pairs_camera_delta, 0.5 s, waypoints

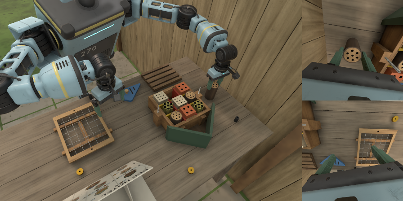R -166 20 820, -3 63 78, -69 55 -47, 110. L 332 -80 1049, -3 63 78, -89 34 -31, 53. Base. Camera 1651, 2 -63 -77

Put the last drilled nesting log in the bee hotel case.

R: position x=-1 y=+0 z=+0 rotation rx=-0.1 ry=+0.1 rz=-0.1 | L: position x=-48 y=-65 z=-63 rotation rx=-0.5 ry=+7.8 rz=+9.8 grip=-8 | base forward=+0 left=+0 turn_left=+0.0
